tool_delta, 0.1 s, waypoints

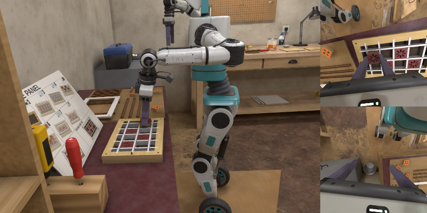R 62 169 1686, 0 100 0, -23 0 -97, 128. L -81 392 906, -13 98 15, -5 14 -99, 43. Base. Camera 450, -2 35 94, 100 5 0

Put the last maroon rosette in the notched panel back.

R501500500 L503503505497502500490 B500500500
